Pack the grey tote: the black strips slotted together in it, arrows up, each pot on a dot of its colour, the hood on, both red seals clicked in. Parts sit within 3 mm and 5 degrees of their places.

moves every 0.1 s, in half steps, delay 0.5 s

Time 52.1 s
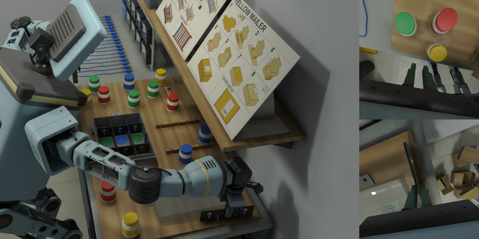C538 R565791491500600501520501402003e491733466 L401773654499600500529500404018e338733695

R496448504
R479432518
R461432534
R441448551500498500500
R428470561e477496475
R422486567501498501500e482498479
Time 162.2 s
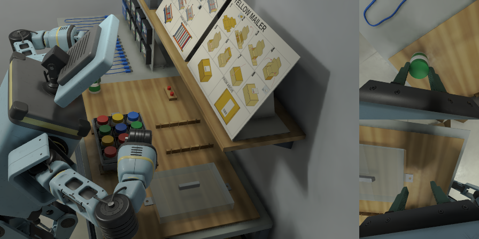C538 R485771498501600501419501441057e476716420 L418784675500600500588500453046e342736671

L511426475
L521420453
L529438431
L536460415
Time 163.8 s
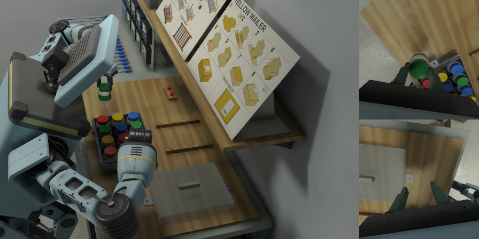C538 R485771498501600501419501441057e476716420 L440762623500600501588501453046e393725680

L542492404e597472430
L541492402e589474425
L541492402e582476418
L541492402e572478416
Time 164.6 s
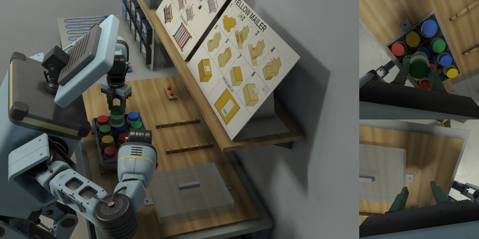C538 R485771498501600501419501441057e476716420 L458759580500600501588501453046e439712653

L518526459
L510526484
L504518499
L501510501
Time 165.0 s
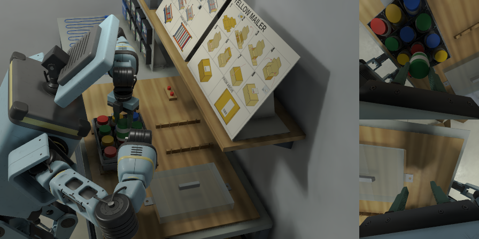C538 R485771498501600501419501441057e476716420 L467760560499600501588501453046e452710634

L499504501
L499502501
hold
L500500500
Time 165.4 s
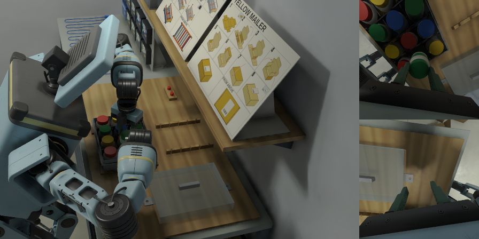C538 R485771498501600501420501441057e476716420 L470765554500600500589500453046e455712629

hold
hold
L500514503501500501500
L500528508
L500534506501500501500
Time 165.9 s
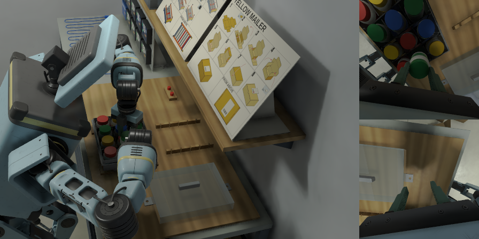C538 R485771498501600501419501441057e476716420 L470766554500600500588500453046e455713629

L501536501
L500544500
L500550500
L500540500e504516496
L500528500
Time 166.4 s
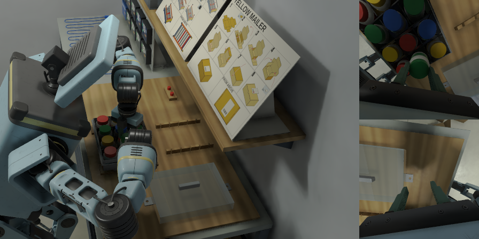C538 R485771498501600501419501441057e476716420 L470771555499600501588501453046e456715630

L500516500
L500510500500500500511
hold
hold
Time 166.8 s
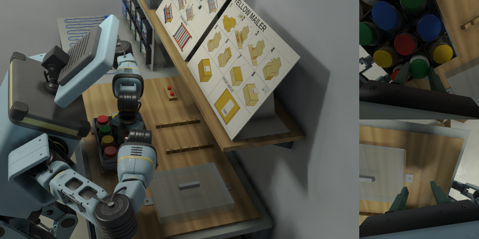C538 R485771498501600501419501441057e476716420 L470781555499600501588502453046e457721630

L500500500
hold
hold
R516500507500508500483 L499478501
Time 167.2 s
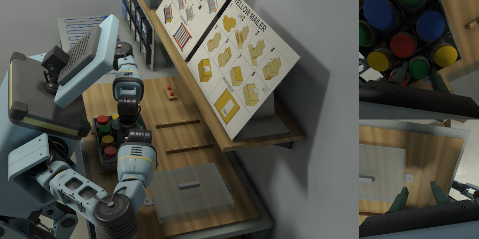C538 R485771498501600501419501441057e476716420 L470783555499600501588502453057e457722630

R534500514500516500500 L496456510
R537500517500524500500 L487452535
R531500514500532500500 L478462565
R525500511500534500500 L469476585e451488581
R523500511500534500500 L468488595e441494585
R524500510500536500500 L466496599e431502589
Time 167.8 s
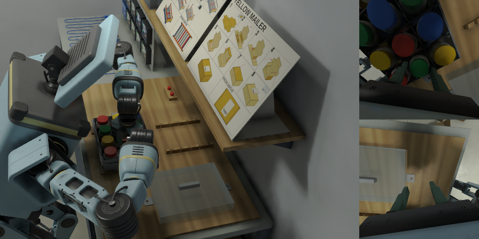C538 R489771499501600501416501446040e477716422 L469779556499600501588502453057e456719631

R524502510500536500500 L466500596500500500500e425508584
R523500511500536500500 L466500596
R521500510500536500500 L466500596
R523500508500534500500 L466502596
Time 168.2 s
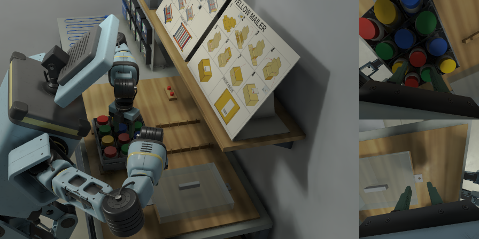C538 R495771502501600501405501468040e480715425 L463773573499600501588501453057e446717647

R524500510500534500500 L465500598
R523500511500536500500e507488516 L465500598e390516554
R521500510500536500500 L465500598e384516546
R523498508500536500500 L465500598501500499500e386520533
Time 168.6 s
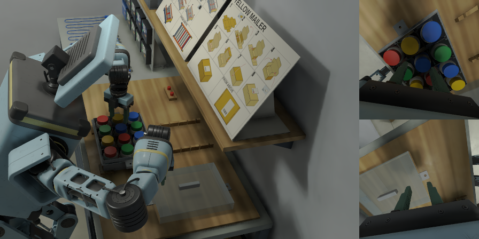C538 R500771504500600501400500495040e482714428 L456773594499600500588501453057e428720665

R524500510500536500500 L466500596e390524523
R524500510499534499500 L471500586e402520513
R524500510499534499500 L475500571
R524500510500536500500 L482498550
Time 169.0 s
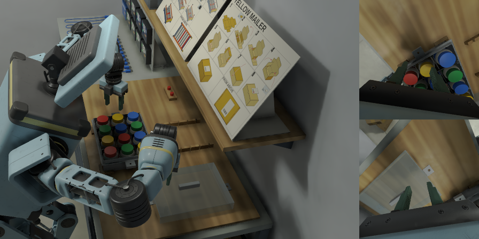C538 R505771506500600501402500522040e484713431 L448773615499600500588501453057e404724678

R523502508500536500500 L490500530
R523500508500534500500 L497500514
R524500510500534500500
R524500510500536500500
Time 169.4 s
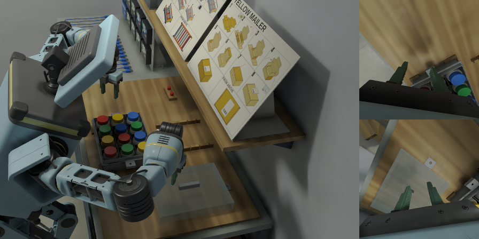C538 R510771508501600501412500547040e486712434 L441773634500600500588500453057e382729681

R523500508500536500500 L500500500
R523500511500534500500e506490517
R523500511500534500500
R525500511500536500500
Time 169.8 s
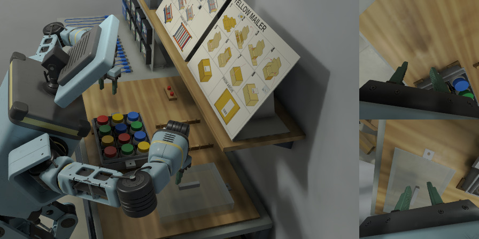C538 R515771511501600501428500569040e488711438 L440773638500600501588501453057e378730681

R527500510500534500500
R528500511500528500500
R527500513500520500500
R524500510500512500500
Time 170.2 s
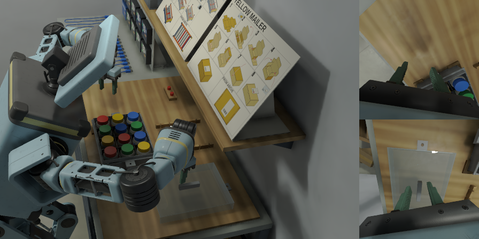C538 R520771513500600501449499586040e489710441 L440773638500600501588501453057e378730681

R520500508
R511500506
R506500503
hold
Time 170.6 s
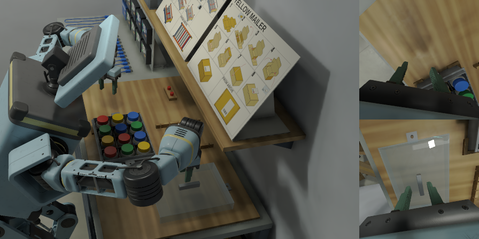C538 R527771515500600501469499595040e491710446 L440773638500600501588501453057e378730681

hold
hold
R494518497
R491538494
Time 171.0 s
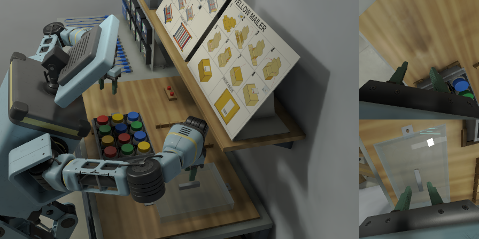C538 R529771517500600501471499596040e492710448 L440773638500600501588501453057e378730681

R494554494
R499556499e504516499
R499548499
R499532501
R500520500
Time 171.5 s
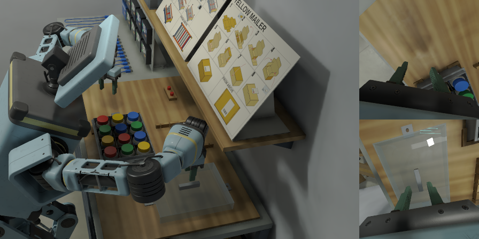C538 R529774516500600501470499596040e492712447 L440773638500600501588501453057e378730681

R500512500
hold
hold
R500500500499500499460
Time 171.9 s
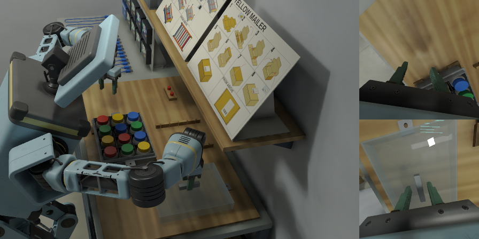C538 R528785516500600501471499596040e494715447 L440773638500600501588501453057e378730681

hold
R500500500500500500500
hold
hold
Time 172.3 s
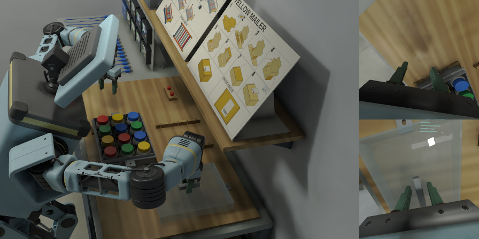C538 R528787516500600501470499596040e494716448 L440773638500600501588501453057e378730681

hold
hold
hold
R497474503
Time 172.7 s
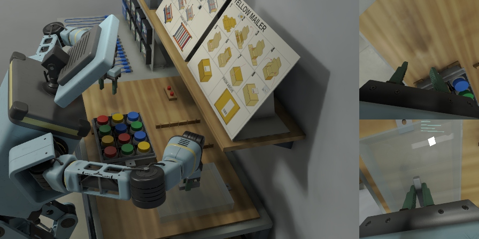C538 R528787516501600501470500596016e494716448 L440773638500600501588501453057e378730681

R492448509
R472434528501492499500
R452436548500484500500
R445442555500474500500
R446452554500466500500e500470531
R449460548500464500500e500474531
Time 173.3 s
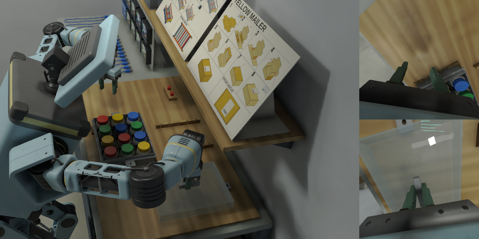C538 R527782517501600501471499596015e493714448 L440773638500600501588501453057e378730681

R453464544500464500500e500478528
R456472541500464500500e502482533
R458478543500464500500
R458486543500464500500
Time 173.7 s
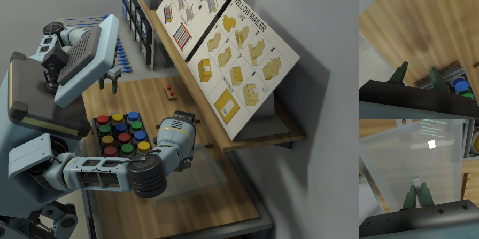C538 R516770527501600501453500588015e493707453 L440773638500600501588501453057e378730681

R458490543500464500500
R456494541501464501500
R456496541501464501500
R456496541501464499500
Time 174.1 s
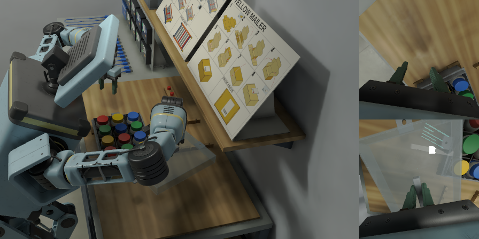C538 R506764537501600501431500572015e493703460 L440773638500600501588501453057e378730681

R458494543501464499500
R458494543500466500500e499492544
R458494543500466500500e496490547
R456494544500464500500
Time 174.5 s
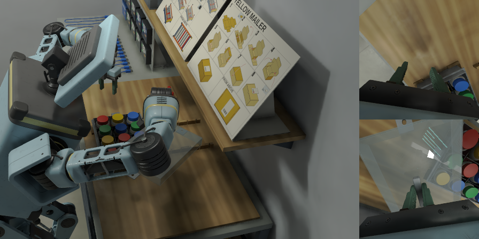C538 R497762546500600501413500550015e495703468 L440773638500600501588501453057e378730681

R455494543500464500500
R456496541500464500500
R456496541501464499500
R453494544501464499500
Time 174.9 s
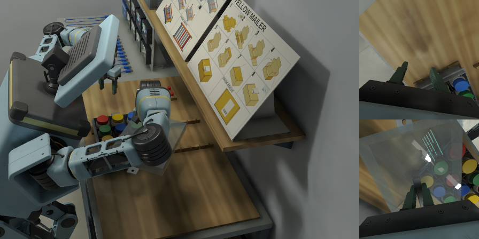C538 R487762555501600501403500525015e494701478 L440773638500600501588501453057e378730681

R452494548500466500500
R448498553500470500500
R446504551500476500500e482498561
R458510540501486501500e483498548
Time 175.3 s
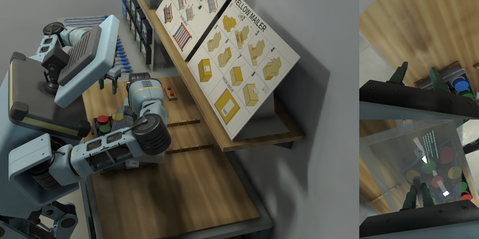C538 R477761565501600501400501497015e494701489 L440773638500600501588501453057e378730681

R477514523501494501500
R490514510
R496508504
R499504501
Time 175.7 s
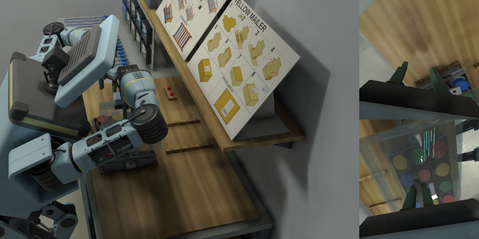C538 R466761576501600501404501474015e491701502 L440773638500600501588501453057e378730681

hold
hold
hold
hold
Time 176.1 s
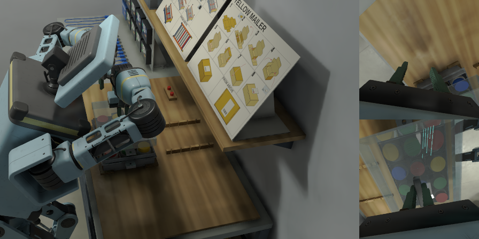C538 R462764579500600501404501471015e489702506 L440773638500600501588501453057e378730681

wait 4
R500498489
R500502480499498499500
R501520484
R500538494
R500538500
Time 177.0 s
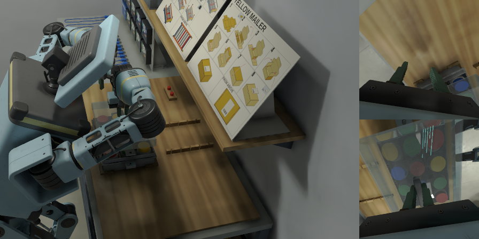C538 R462764579500600501404501471015e489702506 L440773638500600501588501453057e378730681

R499530501
R500522500
R500518500
R499514501
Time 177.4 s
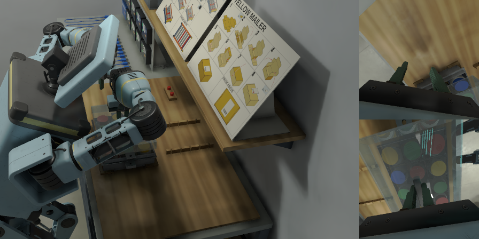C538 R463769576501600501404501470015e491704504 L440773638500600501588501453057e378730681

R500508500
R500502500
hold
R500500500
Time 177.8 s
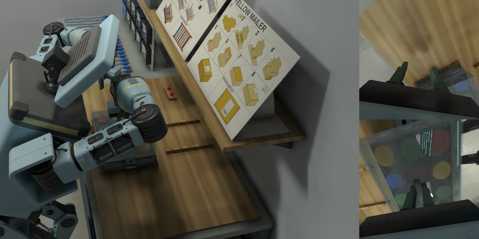C538 R463774576501600501404501470015e492707505 L440773638500600501588501453057e378730681

hold
R500502500500500500517
hold
hold
hold
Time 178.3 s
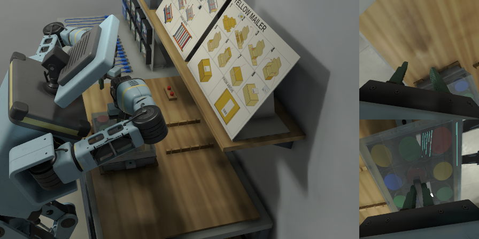C538 R463776576500600501404500470015e492708505 L440773638500600501588501453057e378730681

hold
hold
R500474497 L521500510500500500479
R503450489 L547500521500498500500
R513448462 L569500529500496500500
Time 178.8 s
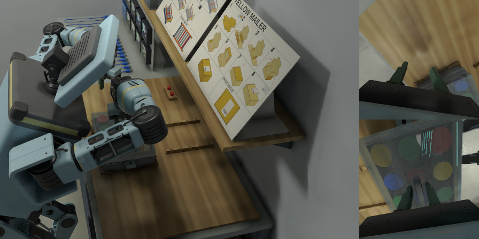C538 R463776576500600501404501470032e492708505 L440773638500600501588501453057e378730681

R521460431 L582500536500492500500
R527478408e515484405 L591500539500490500500e559490494
R531498398 L591500539500490500500e562486491
R531508395 L592500541500488500500
R529510397 L592502541501488499500
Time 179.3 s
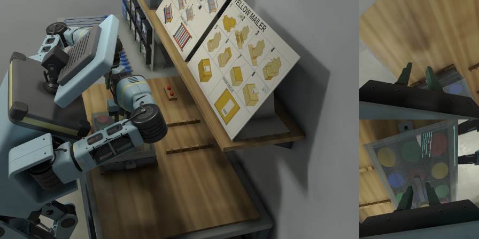C538 R464768573501600501404501470032e492704500 L449773642500600501589501455036e384729681

R529510399 L591502542500488497500
R529510397e490520383 L591500542500488497500
R529510397e480522381 L591500539500488500500
R529510397e470524383 L591502539500490500500
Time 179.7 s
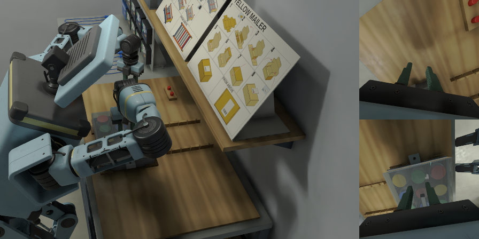C538 R470766551501600501404501471032e495703478 L469773651499600500593501462036e399727679

R529512397e461532386 L589502541501490499500
R531512398e452532390 L586502541501490499500
R527510408 L571502531501494499500
R522506421500500500500 L554500522
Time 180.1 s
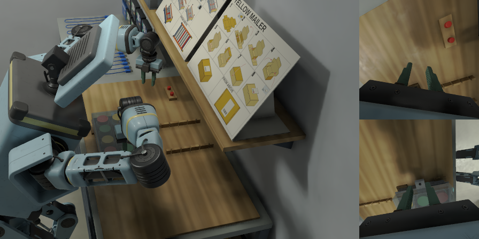C538 R477768529501600501404501470032e493708452 L489773660499600500596501471036e414727674

R514506443 L534500517501498499500
R510504465 L520500511
R506502486 L510500507
L506500503
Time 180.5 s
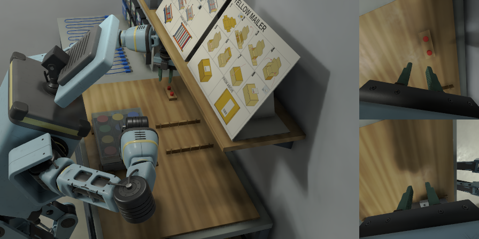C538 R483770507501600501404501470032e483715429 L507774668499600500597501477036e431726665

hold
hold
L500500500
hold
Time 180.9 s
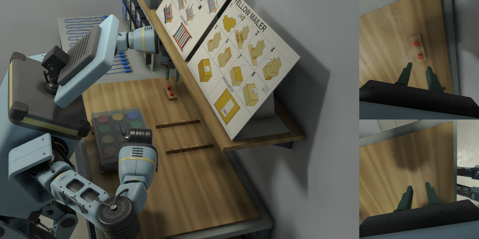C538 R486771498501600502404501470032e477719420 L512774671499600500598501478036e436726660

L500504500
L500524500
L500548500
L501568501e496524504
L500574503
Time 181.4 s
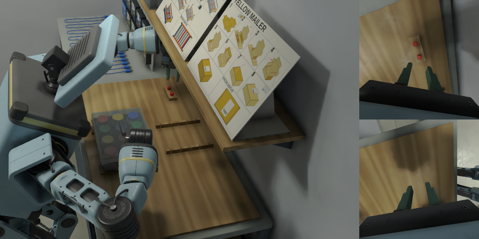C538 R486771498501600501404501471032e477719420 L512774671500600501598500478036e437726660

L499562501
L500546500
L500530500
L500518500
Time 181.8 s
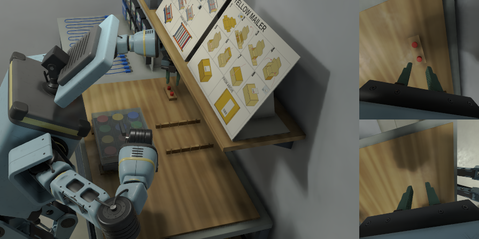C538 R486771498501600501404501471032e477719420 L512783671500600501597501478036e436730660

hold
L500502500
L500500500500500500464
hold
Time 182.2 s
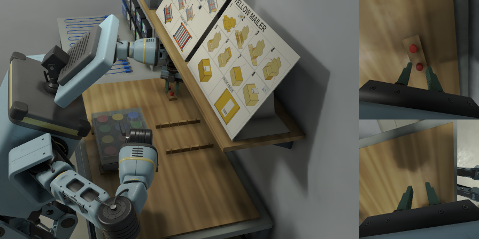C538 R486771498501600501404501471032e477719420 L512794671499600501597501478036e436735661

hold
hold
hold
hold
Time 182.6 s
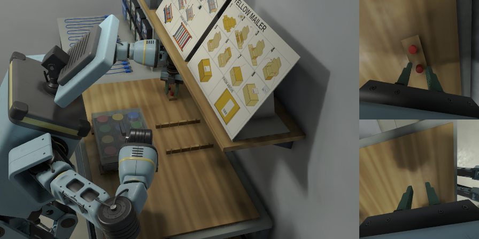C538 R486771498501600501404501471032e477719420 L512795671500600501597500478028e436736661

L500478500
L496460496
L477458480500498500500
L455470461500496500500
L438476446500490500500e441482543
L429480438499482501500
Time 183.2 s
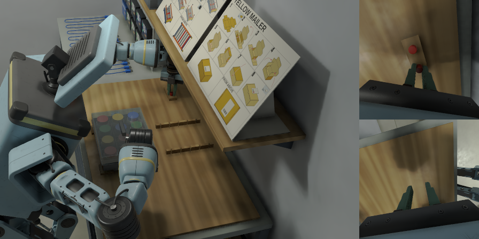C538 R486771498501600501404501471032e477719420 L512795671500600501597501478016e436735661

L425484434499478501500
L423484432499478501500
L425486434499478501500
L425486434499478501500e456490519
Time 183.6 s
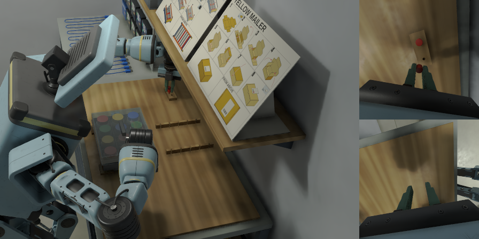C538 R486771498501600501404501471032e477719420 L506786665500600501598500480016e427731668

L423486432499478501500e459488516
L425486434499478501500e465492513
L425486434499478501500e470494510
L425486434499478501500e475496509
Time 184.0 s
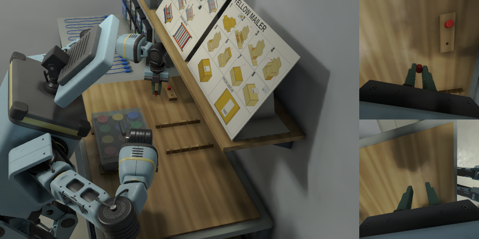C538 R486771498501600501404501471032e477719420 L489783651500600501600500496016e415730674

L425486434499478501500e480490506
L426488435499480501500
L436488442499486501500
L449492452499492501500
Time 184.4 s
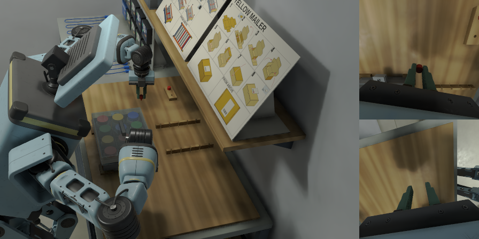C538 R486771498501600501404501471032e477719420 L473780637500600501599500512016e407728677

L465496468
L480502480
L491506492
L499506499
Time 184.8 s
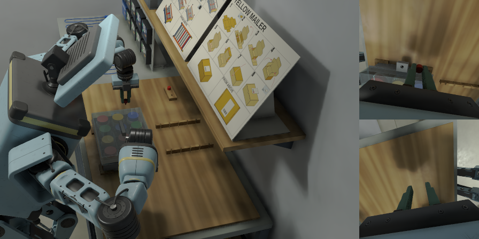C538 R486771498501600501404501471032e477719420 L457776623500600501596500527016e404726678

L500504500
L500504500
hold
hold
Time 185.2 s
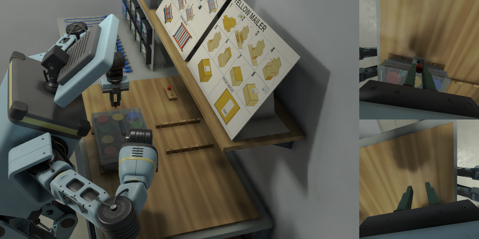C538 R486771498501600501404501471032e477719420 L450776616500600500596500529016e404726678

hold
hold
hold
hold
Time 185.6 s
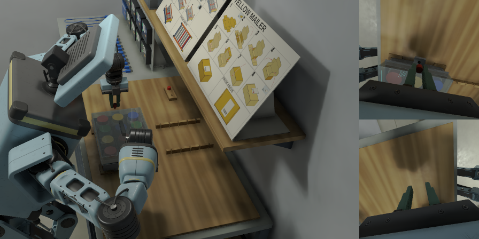C538 R486771498501600501404501471032e477719420 L450777616500600500596500529016e404726678

hold
L503516497
L503530494501500501500
L501530496
L501524499
L500518500
L500514500
hold
